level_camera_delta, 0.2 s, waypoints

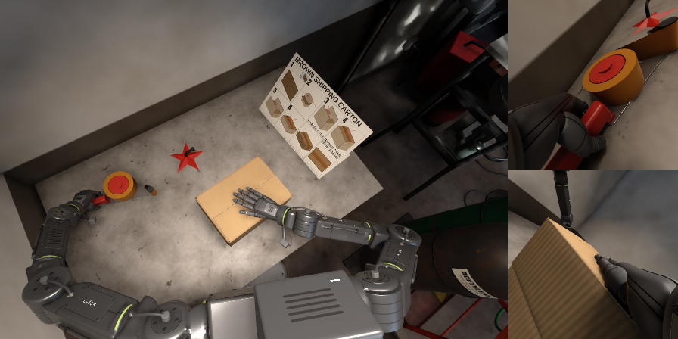R 71 915 187, -37 91 20, -81 -42 41, 25, tips 47 87 62, 23 120 81, 4 129 85, -15 122 82, -33 105 70. L -507 1049 231, 6 100 0, 2 0 -100, 16, tips 13 -24 104, 18 -56 105, 3 -48 105, -11 -48 102, -23 -49 92. Base. Camera 1821, 8 94 34, 100 -8 0

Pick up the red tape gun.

R501509500498500496486t500499502i498494506m500494507r501495505l500500500 L500500501500500500484t502479493i499511497m501507497r500500500l500500500 B500500500
